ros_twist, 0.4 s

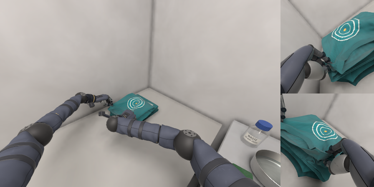R 613 167 895, 35 5 -94, 89 -33 31, 0, tips 16 47 121, 23 59 126, 4 58 125, -13 50 122, -28 52 109. L 741 342 899, 27 -26 -93, -72 58 -37, 0, tips 16 -51 120, 23 -59 126, 3 -52 125, -13 -49 122, -28 -51 109. Base. Head 8 32. Camera 139 13 1413, 84 12 -53, 14 -99 0

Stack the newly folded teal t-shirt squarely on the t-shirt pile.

right_twist: {linear: {x: 0.003, y: -0.001, z: -0.013}, angular: {x: 0.00, y: 0.00, z: 0.00}}
right_gripper: {position: 0.000}
right_thumb: {thumb_x: 0.000, thumb_y: 0.000, thumb_z: 0.000}
right_index: {index_x: 0.000, index_y: 0.000, index_z: 0.000}
right_middle: {middle_x: 0.000, middle_y: 0.000, middle_z: 0.000}
right_ring: {ring_x: 0.000, ring_y: 0.000, ring_z: 0.000}
right_little: {little_x: 0.000, little_y: 0.000, little_z: 0.000}
left_twist: {linear: {x: 0.000, y: -0.002, z: -0.011}, angular: {x: 0.00, y: 0.00, z: 0.00}}
left_gripper: {position: 0.000}
left_thumb: {thumb_x: 0.000, thumb_y: 0.000, thumb_z: 0.000}
left_index: {index_x: 0.000, index_y: 0.000, index_z: 0.000}
left_middle: {middle_x: 0.000, middle_y: 0.000, middle_z: 0.000}
left_ring: {ring_x: 0.000, ring_y: 0.000, ring_z: 0.000}
left_little: {little_x: 0.000, little_y: 0.000, little_z: 0.000}
cmd_vel: {linear: {x: 0.000, y: 0.000}, angular: {z: 0.000}}
head: {pan: 0.00, tilt: 0.00}
